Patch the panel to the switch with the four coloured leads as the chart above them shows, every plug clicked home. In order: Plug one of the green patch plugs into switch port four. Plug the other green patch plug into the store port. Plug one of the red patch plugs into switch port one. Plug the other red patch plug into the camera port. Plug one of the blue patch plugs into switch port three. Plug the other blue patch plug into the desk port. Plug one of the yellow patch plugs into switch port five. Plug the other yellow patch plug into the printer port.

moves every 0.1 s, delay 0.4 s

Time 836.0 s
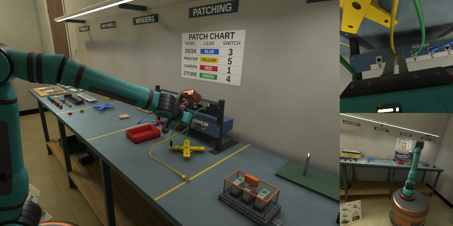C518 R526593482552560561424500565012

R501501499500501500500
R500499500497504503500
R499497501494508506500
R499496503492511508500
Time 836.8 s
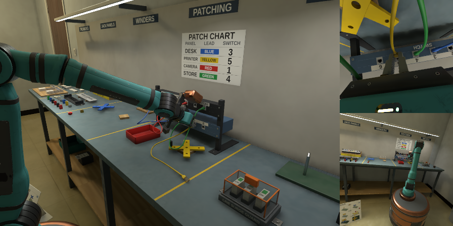C518 R527594482552564557427499568012

hold
hold
hold
hold
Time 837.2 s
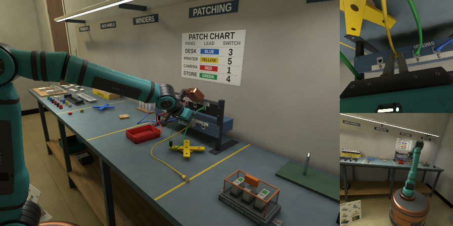C518 R527593483553570547434500575012

hold
R502497501
R503497503
hold
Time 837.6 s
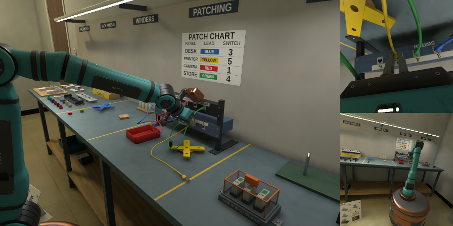C518 R526593483553571547434500575012

R502497501500500500510
R501498500500500500507
R499499499
R495503495501500499500
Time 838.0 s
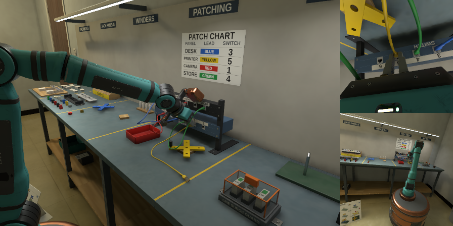C518 R527593483553570547434500575012

R492506492503500497500
R489508489504500496500
R488507488504500495500
R491505491503500496500
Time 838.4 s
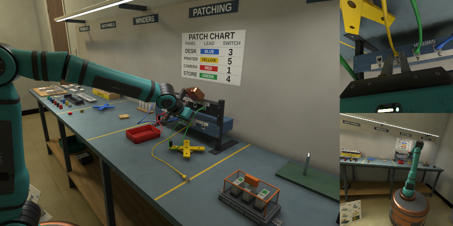C518 R527593484554570547434500575019

hold
hold
R499499499501500500481
hold
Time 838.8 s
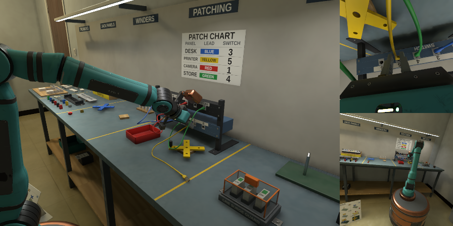C518 R524595481557566550434500575019

hold
hold
hold
R502499502
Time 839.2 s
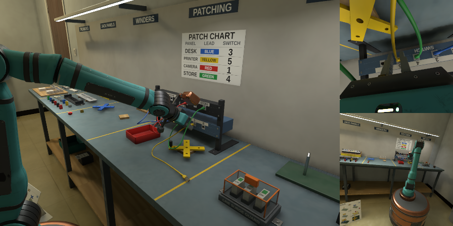C518 R524596480558564551434500575009

R505499504
R507499506
R507499507
R508499507
R508499507
R508499506
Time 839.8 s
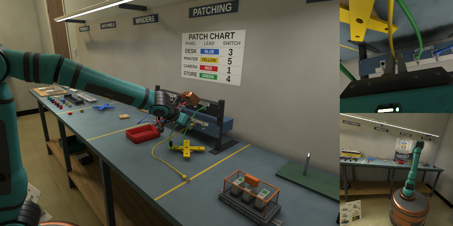C518 R524596481557564551434500575008

R507499505
hold
hold
R504499503
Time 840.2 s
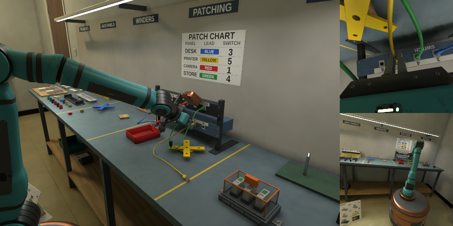C518 R525596482557565550434500575008

R502498501
R500498499
R498498498
hold
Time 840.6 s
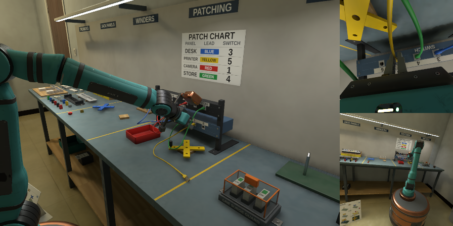C518 R525596482557565550434499575008

hold
hold
hold
R498498498500500500521
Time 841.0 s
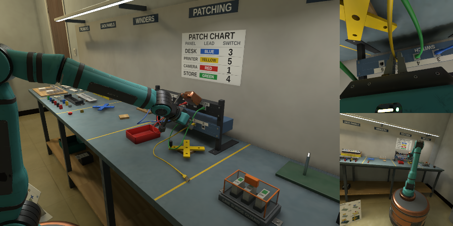C518 R525596482557564551434500575008

hold
hold
hold
R499497498
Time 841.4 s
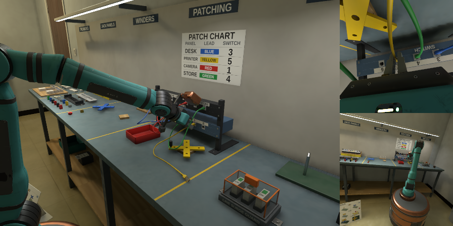C518 R525596482557564551434500575018

R493491494
R486482487
R477468480
R472455475
R471446473500501500500
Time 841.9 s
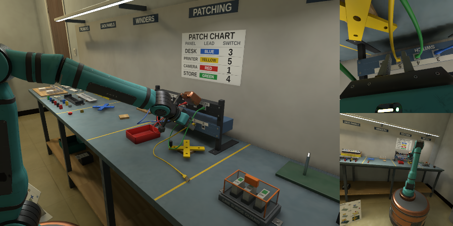C518 R525596481557564551434500575029

R472443472500503500500
R479454469500509501500
R486469466500516501500
R494488466500522502500
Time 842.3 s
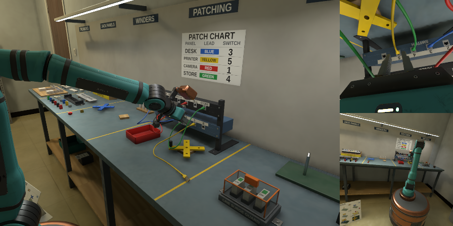C518 R517584474558564551434500575029

R499500468500524502500
R502507470500525502500
R503510471500525502500
R503510471500525502500
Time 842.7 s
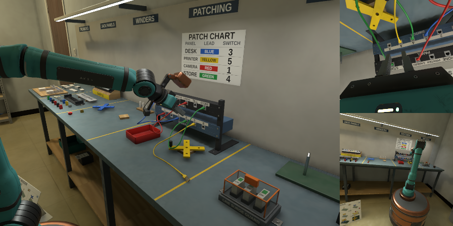C518 R512573464563565543445499583029

R502511470500525502500
R502510470500526502500
R501510470500526502500
R501510470500526502500
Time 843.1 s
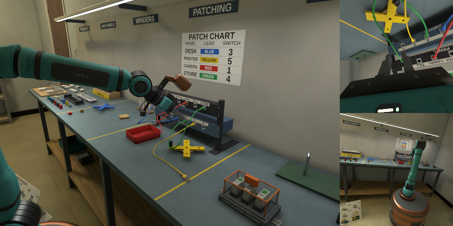C518 R513576455570567525469497595029

R501510470500525502500
R501510470500525502500
R501510470500526501500
R500510470500526501500
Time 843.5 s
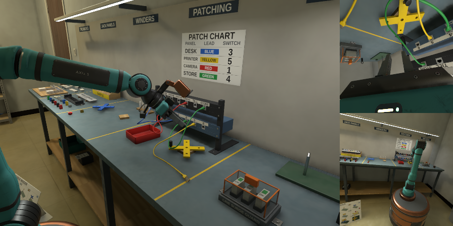C518 R514579446573569505496497600029

R500510470500526502500
R499510471500525502500
R499511471500525503500
R499511471500525502500
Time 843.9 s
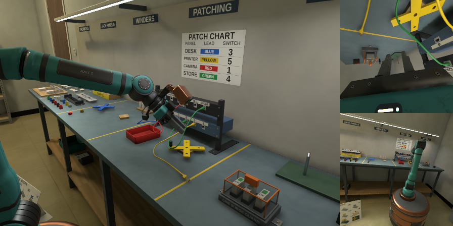C518 R514583437570570485524497597029

R498511471500525502500
R498511471500525502500
R498511471500525503500
R498510472500525503500
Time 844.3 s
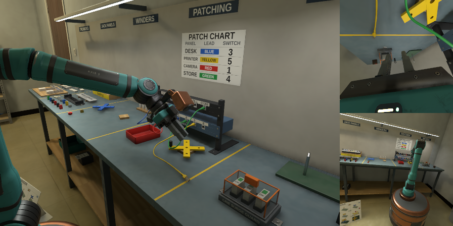C518 R514587428562572468549497587029

R498510474500523503500
R497507479500519502500
R497505484500514501500
R498502490500509500500
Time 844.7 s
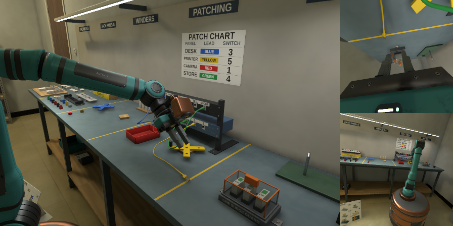C518 R514591419549573453571498570029

hold
hold
hold
hold
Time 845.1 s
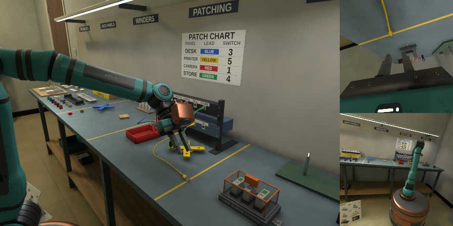C518 R513593413538574445583499556029

hold
hold
R499499500
hold
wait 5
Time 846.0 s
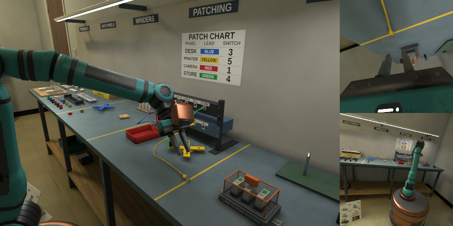C518 R513593413537574444583499555029

hold
R499509497501501497492
R499520495502502494500
R499534492503504490500
R500541491504505487500
R500540491504504487500
R500534493503503489500
R499524495502502493500
R499518497
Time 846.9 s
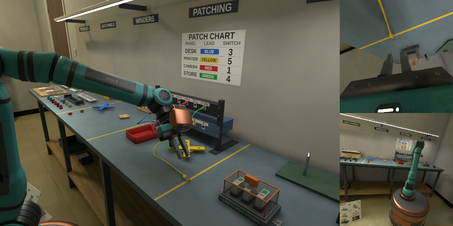C518 R514600412541573445585493553021

R499513499
R499511499
hold
R499503499
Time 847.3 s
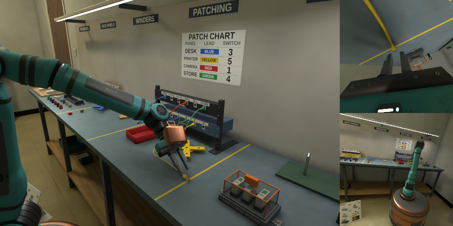C518 R514611410547569445585482549021

hold
R499499499500500500479
hold
hold
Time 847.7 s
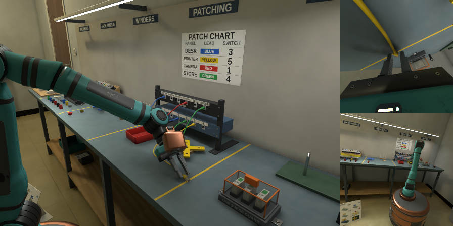C518 R514615410547569445585481549021

hold
hold
hold
R499490501499497502500
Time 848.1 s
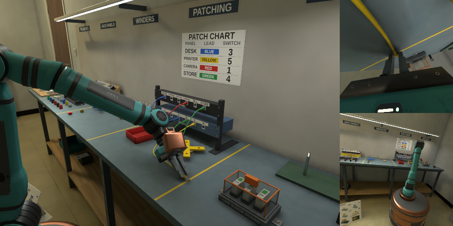C518 R514615410547569445585481549012

R498481503497494505500
R498467506494489509500
R497458510492485511500
R495455516492481510500
R492456521493478508500
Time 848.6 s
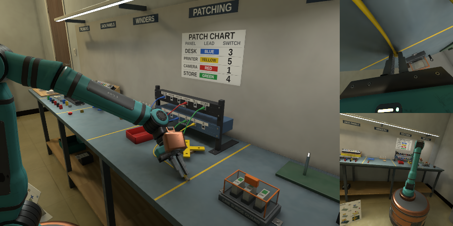C518 R514613410547569445584483551012

R489460526496476505500
R488463530498474502500
R487466533500474500500
R486467534500473500500
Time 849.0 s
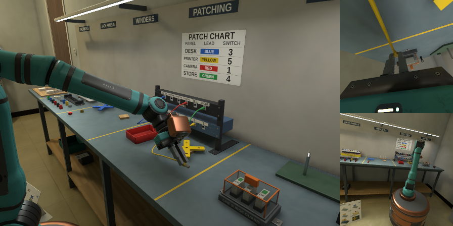C518 R513600415549570448574497567012

R485468534501473500500
R485467535501473500500
R485468534501473500500
R485468535501473499500
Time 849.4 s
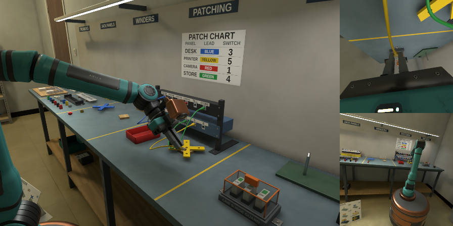C518 R509589425560571462553500585012

R485470536501473499500
R485471538501474499500
R486475541500474500500
R487478544500474500500
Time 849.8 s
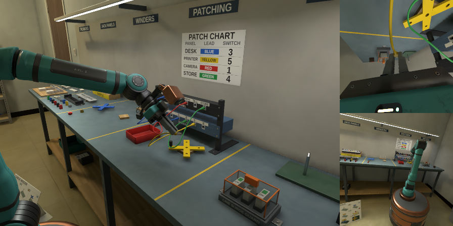C518 R504580436568571481526500597012

R488481547500473500500
R488482548501473500500
R488482548501473500500
R489483548501473500500
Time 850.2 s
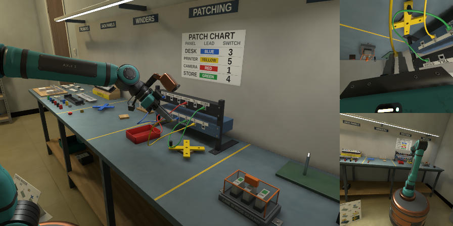C518 R500571448571570501498501600012

R490486549502473500500
R492490550502473499500
R495495551503473498500
R498500551503474497500
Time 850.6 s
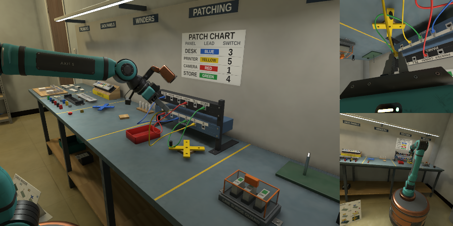C518 R497566464568570521469501595012

R502504550504476496500
R506507548504478496500
R513510542504484497500
R518511536503489498500
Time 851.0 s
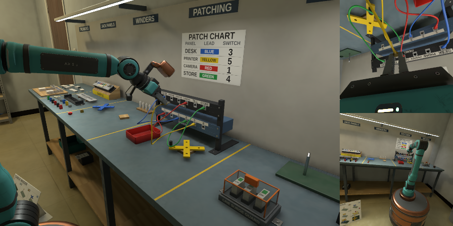C518 R495564480560569541443501582012

R521511528
R520509522
R514506514
R507503507500500500500
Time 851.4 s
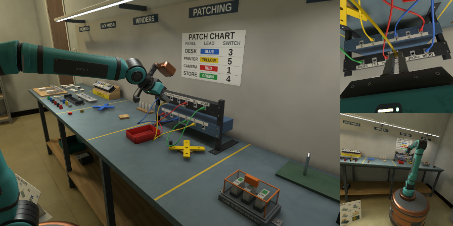C518 R498567494553565555428500569012

hold
hold
hold
hold
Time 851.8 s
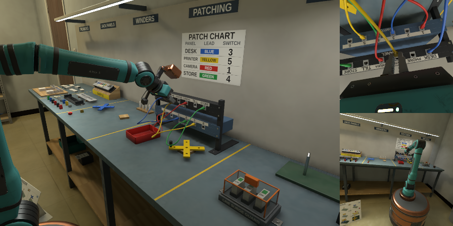C518 R504570500552565556426500568012

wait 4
R502498502502498499500
R505497504503496497500
R508497506503496497500
R508497506502497498500
R507497505
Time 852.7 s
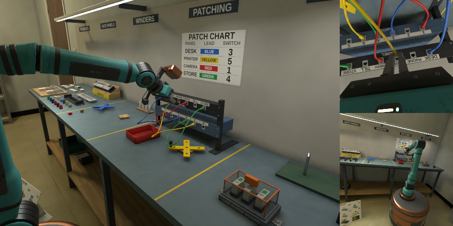C518 R504569500552564556426500568012

R505498504
R503499502
R502501500
R501501498
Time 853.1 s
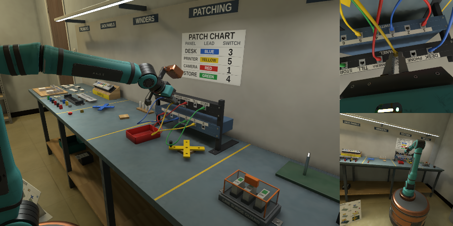C518 R506569502551562560424500565012

R501502498
R501502498
R501501498500501500500
R500499500497504503500
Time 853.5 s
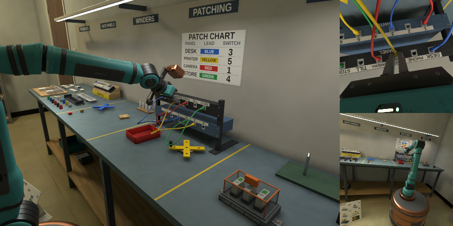C518 R508569503551562560424500565012

R500496501494508505500
R500495503492512508500
R499493504492512508500
R499494502494510506500
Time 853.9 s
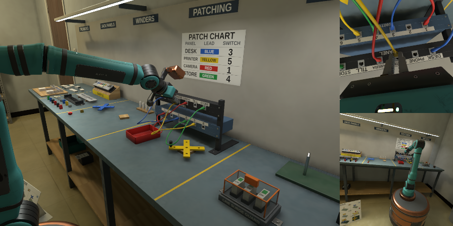C518 R508570503551562560424500565012

hold
hold
hold
hold
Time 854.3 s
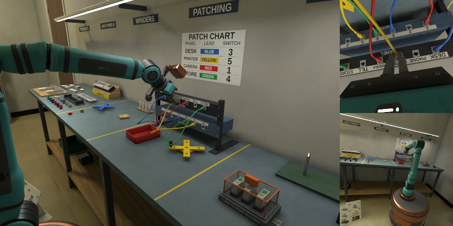C518 R508569504551572547432500574012

hold
R501496501
R503496503
hold
R501497501501500499510
R499497500501500499507
